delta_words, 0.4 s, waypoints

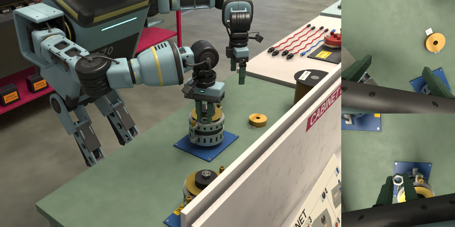R 76 615 994, 0 100 -1, -91 1 41, 21. L 228 631 1333, 0 100 1, 11 1 -99, 110. Base. Camera 784, -2 51 86, 100 5 0

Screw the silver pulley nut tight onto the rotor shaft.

R right 10 up 22 away 75 ccw 16 close 21 L right 0 B500500500
